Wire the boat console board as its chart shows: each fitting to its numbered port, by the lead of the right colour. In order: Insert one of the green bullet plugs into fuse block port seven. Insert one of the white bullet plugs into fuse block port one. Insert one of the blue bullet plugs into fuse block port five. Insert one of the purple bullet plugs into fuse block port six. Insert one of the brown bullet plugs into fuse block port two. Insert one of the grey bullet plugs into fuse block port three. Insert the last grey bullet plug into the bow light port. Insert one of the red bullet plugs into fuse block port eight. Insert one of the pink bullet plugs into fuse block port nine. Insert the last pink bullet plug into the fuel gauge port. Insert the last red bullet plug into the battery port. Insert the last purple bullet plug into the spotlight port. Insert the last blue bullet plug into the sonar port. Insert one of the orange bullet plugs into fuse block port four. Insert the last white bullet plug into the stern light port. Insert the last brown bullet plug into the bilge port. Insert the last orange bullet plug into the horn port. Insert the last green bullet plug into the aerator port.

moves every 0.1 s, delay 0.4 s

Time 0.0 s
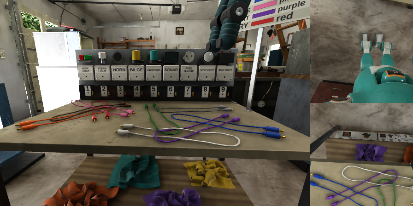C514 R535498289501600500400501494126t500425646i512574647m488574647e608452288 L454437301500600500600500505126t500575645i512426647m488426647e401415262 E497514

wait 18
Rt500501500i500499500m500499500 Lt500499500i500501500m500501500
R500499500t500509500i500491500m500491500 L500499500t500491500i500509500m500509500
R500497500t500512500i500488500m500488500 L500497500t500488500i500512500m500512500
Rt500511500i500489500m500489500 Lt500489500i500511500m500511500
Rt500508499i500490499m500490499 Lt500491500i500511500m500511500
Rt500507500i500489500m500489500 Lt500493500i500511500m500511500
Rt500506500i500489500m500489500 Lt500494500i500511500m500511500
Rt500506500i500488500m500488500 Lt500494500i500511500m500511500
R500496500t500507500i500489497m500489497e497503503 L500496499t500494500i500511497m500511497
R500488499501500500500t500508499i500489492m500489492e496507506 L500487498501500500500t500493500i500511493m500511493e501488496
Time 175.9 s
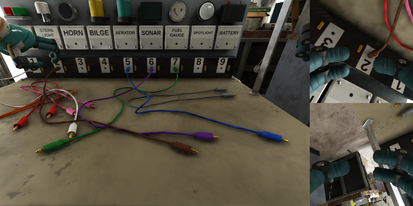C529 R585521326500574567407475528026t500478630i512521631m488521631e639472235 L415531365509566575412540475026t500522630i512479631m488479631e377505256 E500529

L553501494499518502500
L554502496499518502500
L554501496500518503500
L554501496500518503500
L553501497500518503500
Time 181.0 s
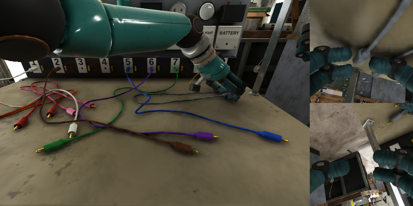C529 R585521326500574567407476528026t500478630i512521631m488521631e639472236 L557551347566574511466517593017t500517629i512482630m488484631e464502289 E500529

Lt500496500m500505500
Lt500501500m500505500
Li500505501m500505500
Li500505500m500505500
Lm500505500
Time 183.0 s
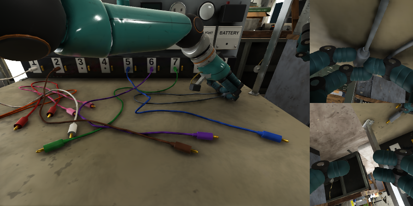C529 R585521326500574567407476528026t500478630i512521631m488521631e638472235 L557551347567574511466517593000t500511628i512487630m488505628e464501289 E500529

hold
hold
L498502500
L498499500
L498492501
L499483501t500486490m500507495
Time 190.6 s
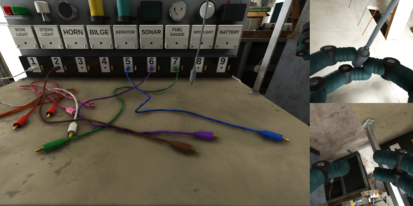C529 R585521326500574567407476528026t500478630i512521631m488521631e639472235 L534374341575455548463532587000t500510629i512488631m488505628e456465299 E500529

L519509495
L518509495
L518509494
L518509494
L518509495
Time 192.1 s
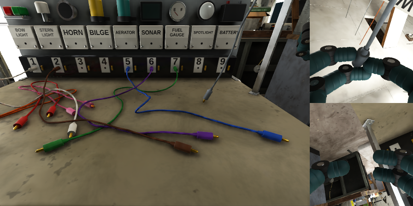C529 R585521326500574567407476528026t500478630i512521631m488521631e638472235 L548393336577463552459533585000t500510629i512488631m488505628e467477295 E500529

L463536505490497514500t500484488e468507501
L464537506490497514500
L465537506489497514500
L467539505488497515500
L469538504488497515500
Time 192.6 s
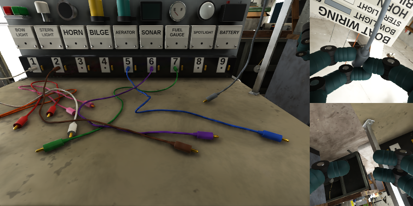C529 R585521326500574567407475527026t500478630i512521631m488521631e639472235 L527412339580491560446535577000t500510629i512488631m488505628e447482299 E500529

L469540504488497514500
L469541504487497514500
L469540504487497514500
L470540505488497514500e483503496
L470541505487497514500
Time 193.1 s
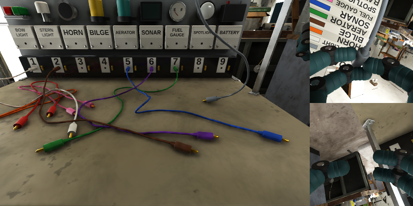C529 R585521326500574567407475527026t500478630i512521631m488521631e639472235 L508434342574525563433534566000t500510629i512488631m488505628e430484298 E500529

L470540505487497513500
L468539506487496513500
L468539507489495511500t500485489i500517490m500507494
L468538507491493508500t500487491i500516491m500506495
L467538507494490505500t500489492i500514492m500504496
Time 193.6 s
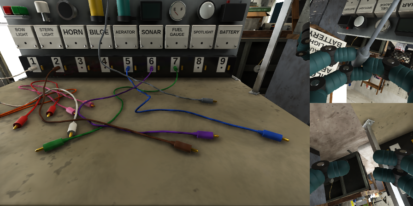C529 R585521326500574567407475528026t500478630i512521631m488521631e638472235 L491457344560556557421529554000t500510629i512488631m488505628e419486295 E500529

L466538508496488504500
L466538509497487503500
L466536509497487502500e483521483
L465536509497487502500e485521482
L465536510497487502500
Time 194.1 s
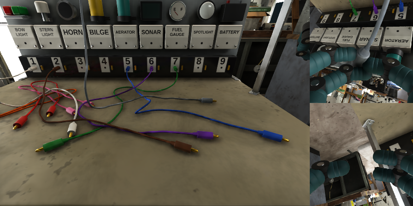C529 R585521326500574567407475527026t500478630i512521631m488521631e638472235 L473478348543573553411525538000t500510629i512488631m488505628e409491290 E500529

L465536510497487501500
L465536510497487501500
L465535510498487501500
L467535511498488501500
L468537512497488501500
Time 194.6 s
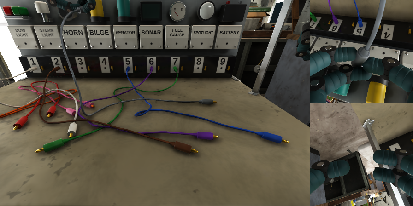C529 R585521326500574567407476528026t500478630i512521631m488521631e639472235 L454498353527578557404523514000t500510629i512488631m488505628e399502281 E500529

L470538513497488501500
L474538516498489501500
L479538519499491501500
L487536522499494500500t500487491i500515491m500506495
L495533524499495500500t500486490i500517490m500507494
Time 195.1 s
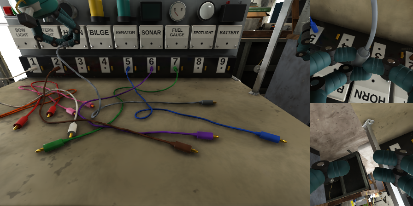C529 R585521326500574567407476528026t500478630i512521631m488521631e639472235 L436518359513581557403522490000t500510629i512488631m488505628e394509272 E500529

L499526526t500484488i500518489m500508493
L501520526501498500500
L501512523501498500500
L501507519
L500502512
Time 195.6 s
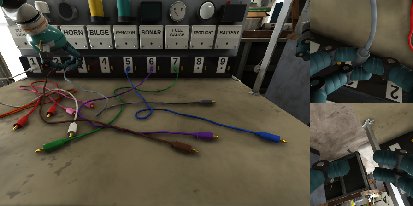C529 R585521326500574567407476528026t500478630i512521631m488521631e639472235 L427538371504583556405521477000t500510629i512488631m488505628e397513272 E500529

Lt500487491i500516491m500506495
L500500500t500489493i500514493m500505497
hold
Lm500505496
hold
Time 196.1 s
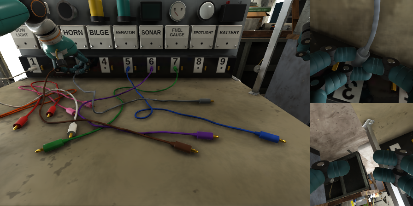C529 R585521326500574567407476528026t500478630i512521631m488521631e638472235 L427543381503582557406521475000t500510629i512488631m488505628e404512278 E500529

hold
L500500500501500500500
L498501501506499500500
L496501502510499500500
L497501504508499500500
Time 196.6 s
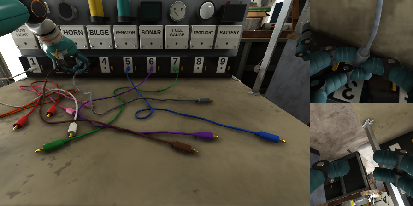C529 R585521326500574567407476528026t500478630i512521631m488521631e639472235 L427543381503582557406521475000t500510629i512488631m488505628e404512278 E500529

L499499506
L501499507
L501500506
L500500505
L500500503
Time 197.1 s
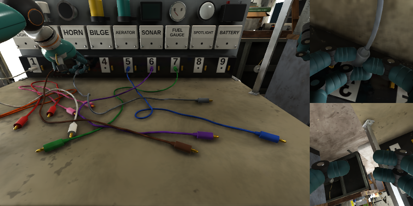C529 R585521326500574567407476528026t500478630i512521631m488521631e639472235 L426543382502576565406524476000t500510629i512488631m488505628e402515275 E500529

L500498503t500488492i500515492
L500497503t500486491i500516491m500506495
L500496505t500485489i500517490m500508494
L500495506t500484488i500518489m500508493
hold
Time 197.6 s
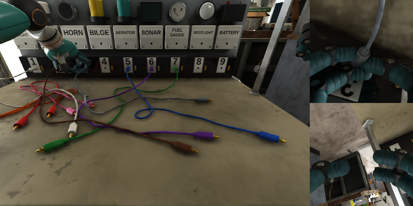C529 R585521326500574567407476528026t500478630i512521631m488521631e639472235 L426543384502576565406524476000t500510629i512488631m488505628e404514276 E500529

hold
L500496504
hold
hold
L500496506
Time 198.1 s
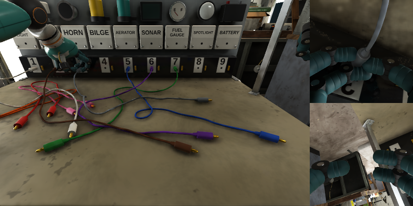C529 R585521326500574567407476528026t500478630i512521631m488521631e639472235 L426542385502576565406523476000t500510629i512488631m488505628e404513277 E500529

L501496507t500488492i500514493m500506495
L501497505t500496498i500505498m500502499
L500497503t500501500i500499500m500499500
L500497502t500502500i500498500m500497500
L500498501t500503500i500497500m500496500
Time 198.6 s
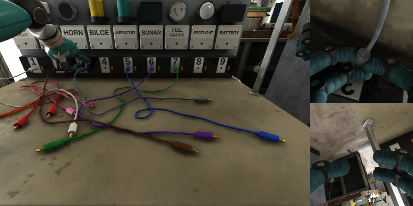C529 R585521326500574567407476528026t500478630i512521631m488521631e639472236 L426542386502576564406523476000t500510629i512488631m488505628e404513278 E500529

L500499497503497497500t500504500i500496500m500495500
L501501494506493494500i500495499m500482502
L501503492507492493500i500498499m500482502
L500502491507492492500t500494500i500506499m500496502
L500502491507492492500i500505500
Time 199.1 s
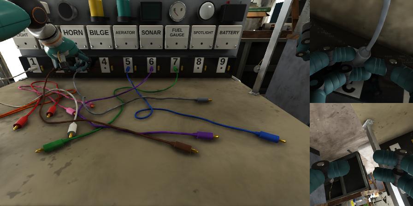C529 R585521326500574567407476528026t500478630i512521631m488521631e639472235 L426541385503575566406524476001t500513629i512485632m488504628e404513277 E500529

L500502492506492494500i500505500m500504501
L500501495504495496500i500505500m500504501
L500501499t500498498i500503498m500501499
Lt500492495i500508496m500507496
Lt500490494i500508495m500508495
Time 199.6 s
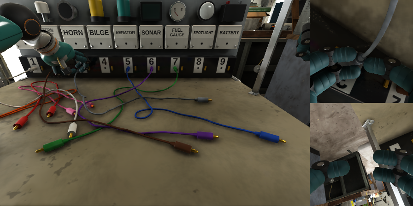C529 R585521326500574567407476528026t500478630i512521631m488521631e639472235 L426542381502566575415540466004t500511629i512487631m488493630e402521269 E500529

L501499502t500494498i500505498m500504498
L501498505t500495498m500503499
L501498508t500494497i500506497
L501497511t500495498
L502497512
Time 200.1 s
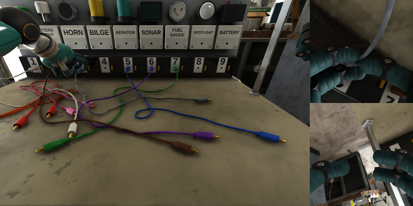C529 R585521326500574567407476528026t500478630i512521631m488521631e639472235 L426542380501564577417543465000t500506627i512490630m488498628e403523267 E500529

L502497513t500494498
L502499510t500496499i500503499m500501500
L502498510t500499502i500501501m500498501
hold
hold
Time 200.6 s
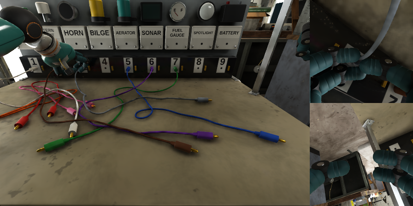C529 R585521326500574567407476528026t500478630i512521631m488521631e639472236 L426542383501565576417543465000t500507627i512491629m488499628e404522269 E500529

L501499510
L501500511
hold
L502501512
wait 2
L501501506t500499502i500499501m500498501
L500500501t500505503i500495502m500491502
L500501500t500511503i500490502m500486502
L500500500t500513504i500489502m500483502
L501492495t500510502i500488503m500484503
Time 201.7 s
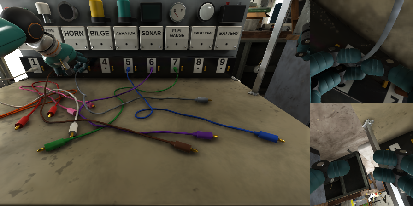C528 R585521326500574567407475527026t500478630i512521631m488521631e639472236 L426542383501565576417543465000t500508626i512492628m488498628e404522270 E500529

L502484488m500487502e496501496
L505476480499502500500t500502500i500498501m500496501e492501493
L511473474499506501500i500500499
L519481471499511502500m500502500
L526491472498516502500
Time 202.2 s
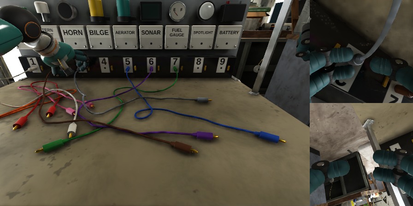C529 R585521326500574567407476528026t500478630i512521631m488521631e638472235 L426541381501564577417543465021t500520630i512481630m488482630e403522268 E500529

L529499474498518502500
L528502476499519503500
L529505478499519503500
L530504481499519503500m500501500
L532503484499519502500
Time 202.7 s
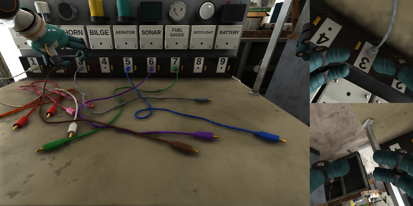C529 R585521326500574567407475527026t500478630i512521631m488521631e639472235 L433531369509565575412541475026t500522630i512479630m488478631e397522263 E500529

L533502486500519502500
L534502489500518503500
L535502490500518503500
L535502492500519502500
L536501493500519502500e513498514
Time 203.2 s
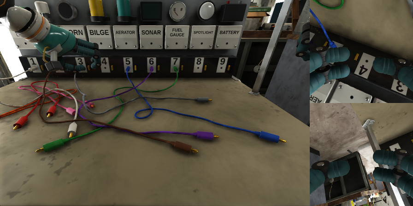C529 R585521326500574567407476528026t500478630i512521631m488521631e639472235 L451532356532568566407535509026t500522630i512479630m488479631e394522261 E500529

L536501493501518503500
L536501493501518503500
L536501494501519502500
L536501494501519502500
L536501493501519503500
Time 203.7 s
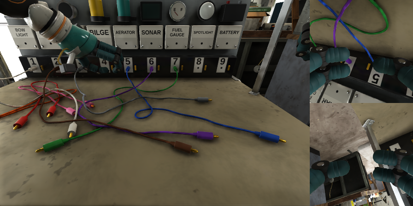C529 R585521326500574567407476528026t500478630i512521631m488521631e639472235 L471533351550570552414531541026t500522630i512479630m488480631e398520267 E500529

L536501493502518503500
L536502493502518502500
L536502493502518502500
L536501494502519502500
L536501494502519502500
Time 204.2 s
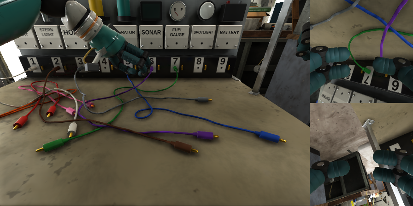C529 R585521326500574567407476528026t500478630i512521631m488521631e639472235 L489534347560571536430526567026t500522630i512479630m488480631e407517276 E500529

L537502493502518501500
L538503493502517501500
L539507492502515501500
L538511492502512501500
L526517495
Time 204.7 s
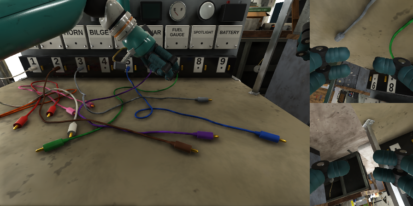C529 R585521326500574567407476528026t500478630i512521631m488521631e639472235 L511535343567573514460520589026t500522630i512479630m488480631e421513284 E500529

L512518498501502500500
L503513499
hold
hold
hold
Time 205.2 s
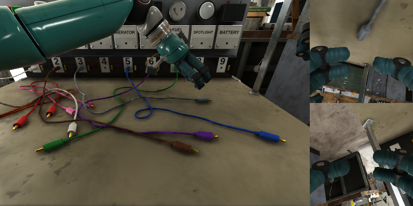C529 R585521326500574567407476528026t500478630i512521631m488521631e638472235 L530540339567574500482517597026t500522630i512479630m488480631e437511288 E500529

L505509501
L510518501500501500500
L509520501
L506516500
L502510500
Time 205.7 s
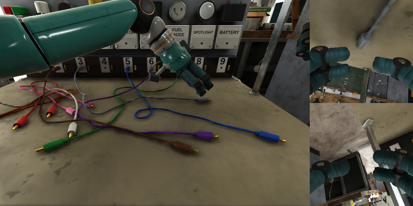C529 R585521326500574567407476528026t500478630i512521631m488521631e639472235 L531543338567574500482516597026t500522630i512479630m488480631e438512288 E500529

hold
Li500500502
Lt500496500i500503502m500505500
Lt500495500i500504501
Lm500505500
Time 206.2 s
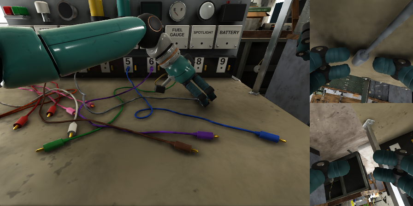C529 R585521326500574567407476528026t500478630i512521631m488521631e639472235 L535551339568574499483516597025t500522630i512479629m488480631e442514287 E500529

L499503501500500501500t500497500i500504501m500505500
Lt500497500i500504501m500505500
Li500504501m500505500
L499503501t500497500i500505501m500506500
Lt500497500m500500499
Lt500499500i500505501m500499500
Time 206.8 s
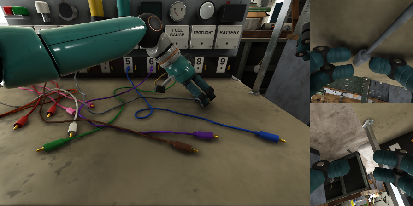C529 R585521326500574567407476528026t500478630i512521631m488521631e639472236 L535551339567574499484516597017t500517630i512481630m488485631e442514287 E500529

Lt500502500i500505500
Li500505500m500499500
Li500505500
Li500505500
Li500505500
